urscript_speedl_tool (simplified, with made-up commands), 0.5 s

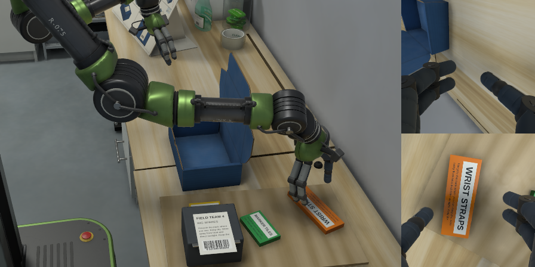R 292 830 921, 17 97 -16, -73 2 -68, 85, tips 0 -52 145, 12 50 147, -12 50 147. L -71 790 1450, 40 68 -61, -15 71 69, 30, tips 0 24 145, 12 -23 147, -12 -23 146. Base. Camera 922, 2 60 80, 100 -3 0

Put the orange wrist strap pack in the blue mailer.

right: speedl(in_tool([-0.010, -0.003, 0.040, -0.10, -0.04, 0.17]), a=5)
right: rq_move(83)
right: set_thumb([0.000, 0.000, 0.000])
right: set_index([0.000, 0.000, 0.000])
right: set_middle([0.000, 0.000, 0.000])
left: speedl(in_tool([0.000, 0.000, 0.000, 0.00, 0.00, 0.00]), a=5)
left: rq_move(194)
left: set_thumb([0.000, 0.000, 0.000])
left: set_index([0.000, 0.000, 0.000])
left: set_middle([0.000, 0.000, 0.000])
set_base([0.000, 0.000, 0.000])
